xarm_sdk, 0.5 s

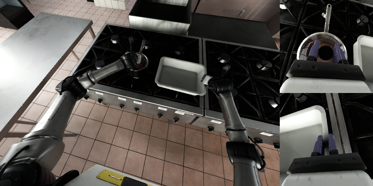R 706 -343 136, 77 5 -64, -3 -99 -10, 16. L 713 172 210, 84 0 -54, 1 -100 0, 40. Base. Camera 218 16 697, 40 11 -91, 26 -97 0
right.set_servo_cartesian([705.6, -343.5, 136.5, -170.7, -49.6, -8.7])
right.set_gripper_position(143)
left.set_servo_cartesian([713.3, 172.3, 209.9, 179.6, -57.2, 0.8])
left.set_gripper_position(364)
base.move(0.0, 0.0, 0.0)

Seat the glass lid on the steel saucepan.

right.set_servo_cartesian([705.6, -343.2, 136.4, -171.0, -49.6, -8.5])
right.set_gripper_position(118)
left.set_servo_cartesian([713.9, 172.2, 206.0, 180.0, -57.4, 0.5])
left.set_gripper_position(544)
